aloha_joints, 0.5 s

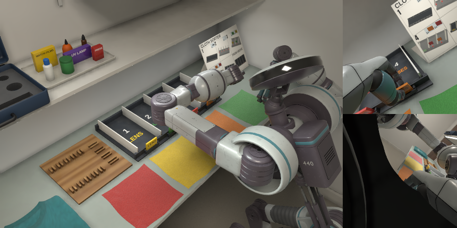R joints 9 64 46 129 117 -102 -58, 387 -430 115, 0 -1 -100, -4 100 -1, 44, tips 22 26 153, 30 90 154, 6 90 154. L joints 120 1 -90 103 46 -100 100, 642 -278 66, 5 -1 -100, -100 -3 -5, 13, tips 21 -43 152, 30 -76 155, 6 -76 154. Torso joints 310. Base. Camera -192 963 1131, 53 -57 -63, -72 -69 2
[2.090, 0.009, -1.566, 1.790, 0.798, -1.737, 1.749, 0.11, 0.021, -0.043, 0.152, 0.030, -0.076, 0.155, 0.006, -0.076, 0.154, 0.157, 1.111, 0.806, 2.256, 2.033, -1.778, -1.018, 0.37, 0.022, 0.026, 0.153, 0.030, 0.090, 0.154, 0.006, 0.090, 0.154, 0.310, 0.000, 0.000, 0.000]

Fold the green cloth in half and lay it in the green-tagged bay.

[2.119, 0.008, -1.544, 1.791, 0.830, -1.751, 1.740, 0.11, 0.021, -0.041, 0.154, 0.030, -0.075, 0.154, 0.006, -0.075, 0.155, 0.156, 1.111, 0.806, 2.256, 2.033, -1.778, -1.019, 0.37, 0.022, 0.025, 0.153, 0.030, 0.090, 0.154, 0.006, 0.090, 0.154, 0.310, 0.000, 0.000, 0.000]
